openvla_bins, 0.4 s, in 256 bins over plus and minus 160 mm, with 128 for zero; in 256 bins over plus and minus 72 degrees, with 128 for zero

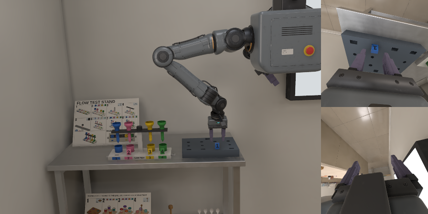R 618 -138 1673, 62 79 6, 16 -21 96, 94. L 298 164 1615, 7 89 44, -100 4 8, 50. Camera 606, -5 -98 -20

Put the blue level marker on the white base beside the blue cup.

128 128 128 128 128 128 255 129 147 136 128 128 128 136
